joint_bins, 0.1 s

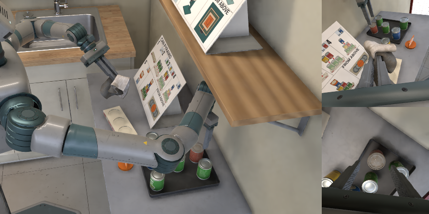R joints 75 32 -71 73 -105 96 30, 725 -256 128, -1 1 -100, 15 -99 -1, 82. L joints 53 58 -51 138 -110 57 4, 521 121 257, 41 -68 -61, -90 -41 -14, 9. Torso joints 776. Base. Camera 7 -1086 1225, 40 64 -65, 87 -49 6

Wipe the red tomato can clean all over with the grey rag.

128 128 128 128 128 128 128 165 128 128 128 128 128 128 128 12 128 128 128 128
